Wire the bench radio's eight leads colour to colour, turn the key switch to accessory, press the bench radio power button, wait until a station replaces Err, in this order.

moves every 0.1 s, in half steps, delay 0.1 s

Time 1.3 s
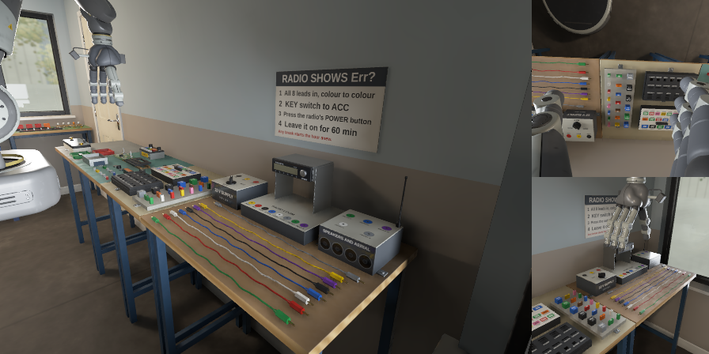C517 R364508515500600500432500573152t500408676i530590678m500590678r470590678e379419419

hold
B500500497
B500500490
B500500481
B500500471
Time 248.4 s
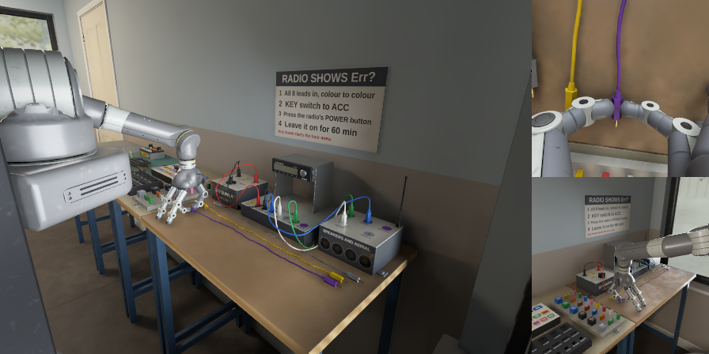C517 R429612509500600500438500421006t500480658i530615664m500510659r470617663e356507452

R460484444t500505498i500492505m500494497r500492505e445488460
R448488433500496500500i500493504m500493497r500492505e438490450
R440494427t500505498i500492504m500492496r500492505
R437502421498498499500i500492504r500492505
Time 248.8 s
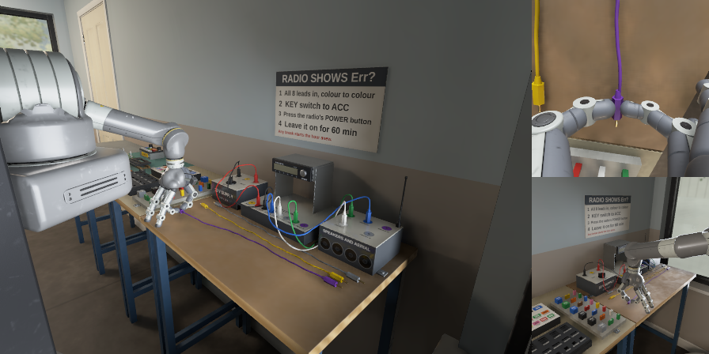C517 R420609497500600501440500420005t500481658i530606671m500510660r470608669e345504443

R438502423497496500500t500505498i500492504r500492505
R453508434r500494503e456492449
R472514451e471506463
R491516473
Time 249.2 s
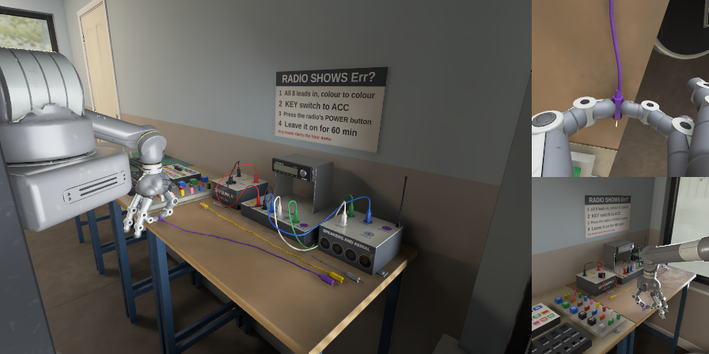C517 R407610479500600500442500419005t500482658i530597675m500510660r470598675e330502428

R500518490i500498501m500491495r500497501
hold
R500504500
hold
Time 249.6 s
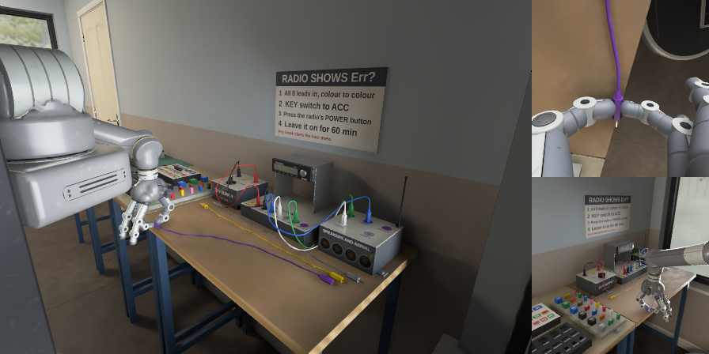C517 R406612477500600500442500419005t500482658i530595676m500510660r470596676e330503428

hold
Rt500502499m500496498
Rt500500501m500499500
R498504499503500500500t500498500m500501500
R497504498505500496500t500497500m500503500
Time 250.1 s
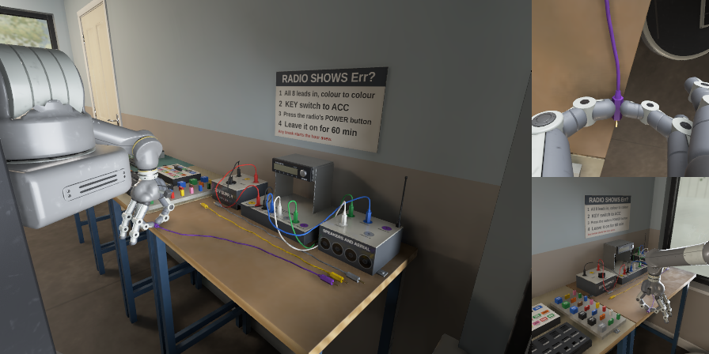C517 R406612477500600500442500419005t500481658i530595676m500510660r470595676e331503428

R498508496513498490500t500496500m500505501
R498510496522498484500t500496500
R501508496531500479500t500497500m500503500e454546409
R502510497534500476500t500497501e453558391
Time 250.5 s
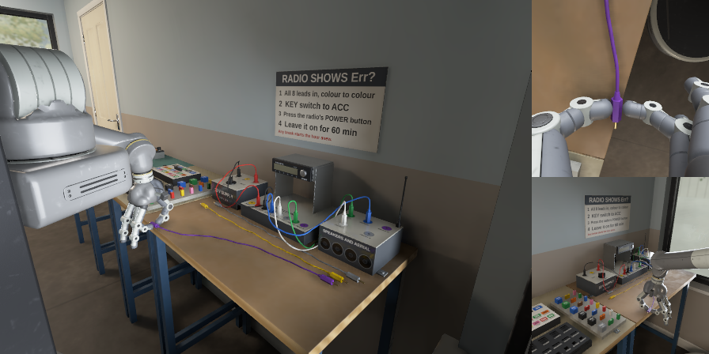C517 R406614476509599513443516420014t500477657i530595676m500514660r470595676e322509414

R502508497531500476500t500498501e463558391
R504506498527500481500t500498501
R504504501516500489500
R502502501505500496500
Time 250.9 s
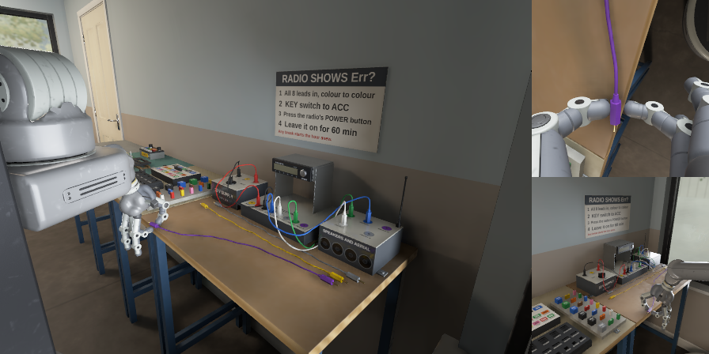C517 R407615476523592532447540425016t500475657i530595676m500515660r470595676e317518398

Rt500501500i500507497m500503500r500507497
Rt500503500i500515492r500514492
Rt500506501i500529481m500496501r500528481
Rt500506500m500495500
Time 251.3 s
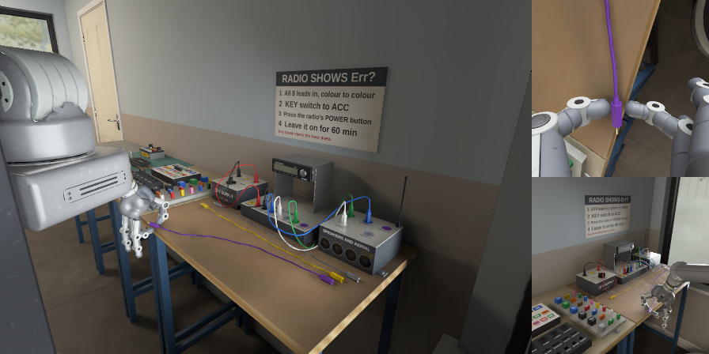C517 R407615476525591534448542426018t500476657i530605671m500517660r470604671e317519395

Rt500506500m500495500
Rt500506500m500499499
hold
hold
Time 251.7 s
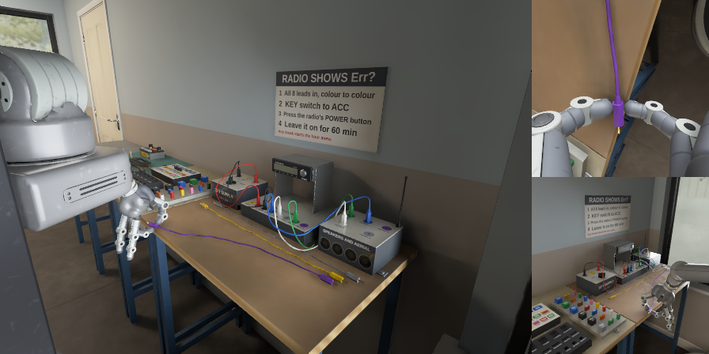C517 R407614477525590535447543426013t500479658i530625657m500515661r470624657e317519395

Rt500505499
R500506497t500505499
hold
Rt500506499
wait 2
Rt500501499m500497499
Rt500504498i500498502m500494497r500498502
Rt500506497i500494506m500490495r500495504
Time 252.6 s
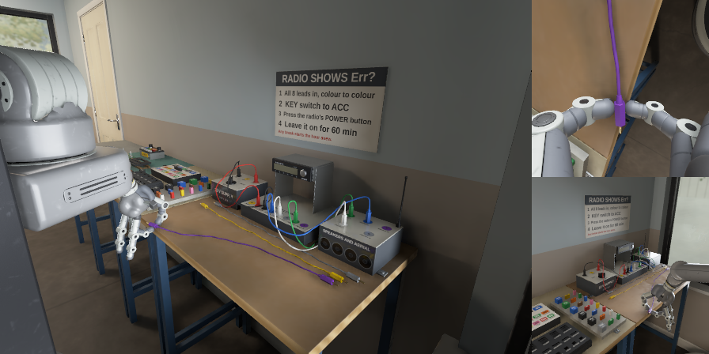C517 R407614477525590535448543426012t500480658i530624657m500515661r470624657e317519395

Rt500507496i500491508m500490494r500492506
Rt500507497i500492507r500492506
R500496497i500492506m500491495r500492506
R500486497499504502500i500492506r500492505
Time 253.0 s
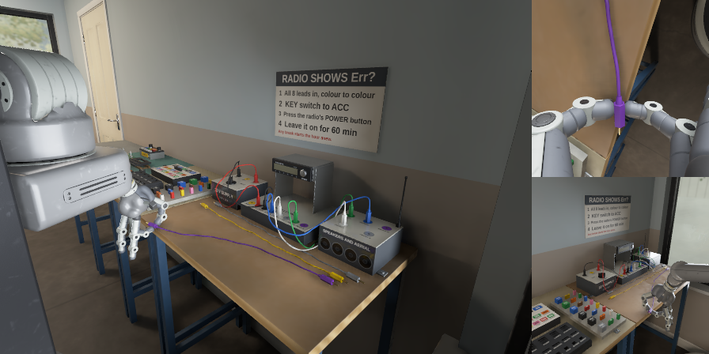C517 R407614476524591534448542426008t500482657i530614666m500513659r470615664e317518395

R502480491491520506500r500492505
R503478482484538511500i500498501r500492505e507422556
R506482479479552514500e517416571
R508486473475562516500r500495503
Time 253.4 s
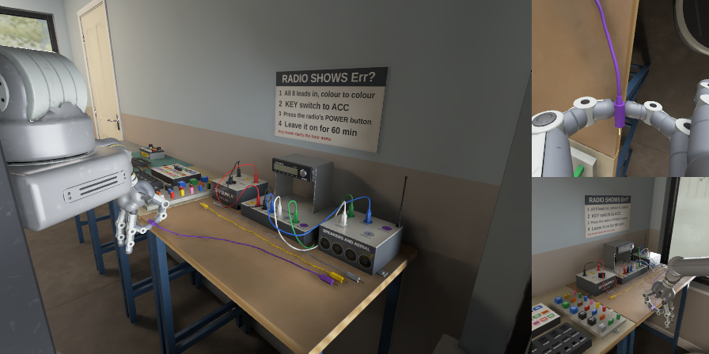C517 R407610473525594522431533435008t500482657i530608670m500513659r470607669e317508401

R510486470472568517500i500497502r500494503e547420596
R512486471471568518500i500495503r500495503e554438594
R512492469471568518500r500495503
R511500463471566518500
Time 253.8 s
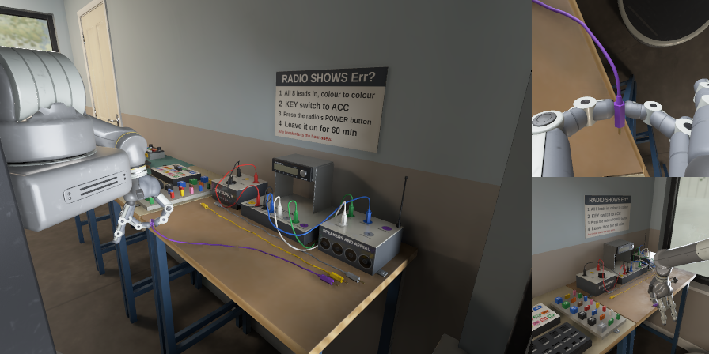C517 R409608465513598488403510479008t500482657i530604673m500513659r470600673e330489426

R511510456473566519500i500498501r500495503
R512518451474566518500e584488587
R511522453474566518500e592500583
R512526459474562518500e598506580
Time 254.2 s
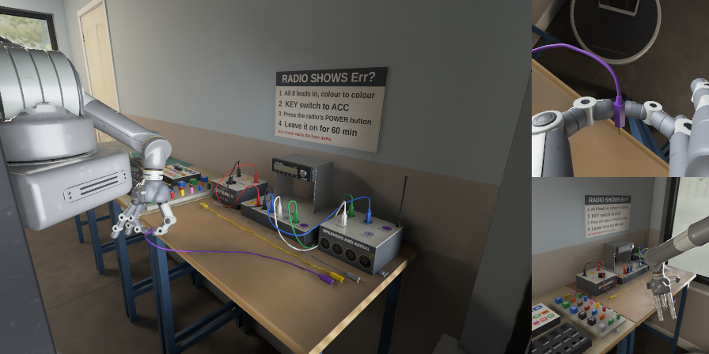C517 R411611454488594468404498529008t500482657i530602674m500513659r470596676e348485445

R512526474478550516500i500498501r500499501
R512522491484538511500
R507514498492520507500
R501504498498506503500
